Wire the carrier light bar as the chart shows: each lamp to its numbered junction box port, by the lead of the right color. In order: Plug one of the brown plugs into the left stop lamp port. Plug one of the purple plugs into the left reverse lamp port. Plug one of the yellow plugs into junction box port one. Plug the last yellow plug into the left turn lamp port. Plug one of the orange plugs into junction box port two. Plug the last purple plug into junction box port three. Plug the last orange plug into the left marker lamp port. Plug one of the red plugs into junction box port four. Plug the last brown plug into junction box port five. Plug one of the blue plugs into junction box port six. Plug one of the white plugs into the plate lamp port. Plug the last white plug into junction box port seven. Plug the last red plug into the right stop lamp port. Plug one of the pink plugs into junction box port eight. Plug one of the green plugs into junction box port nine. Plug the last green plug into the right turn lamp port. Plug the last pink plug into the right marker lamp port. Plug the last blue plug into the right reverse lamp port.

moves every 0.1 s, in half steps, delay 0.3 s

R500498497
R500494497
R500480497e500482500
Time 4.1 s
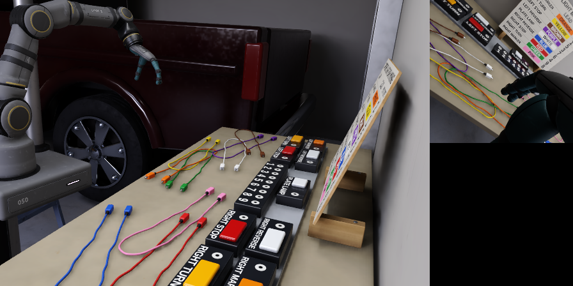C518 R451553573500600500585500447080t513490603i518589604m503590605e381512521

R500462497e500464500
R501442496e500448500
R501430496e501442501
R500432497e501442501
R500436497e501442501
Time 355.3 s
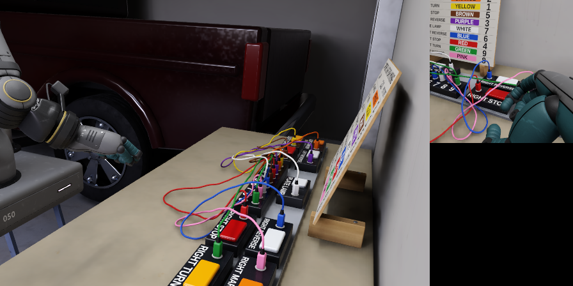C518 R466569418527571566594496466012t515522590i514556592m505537562e384488433

done
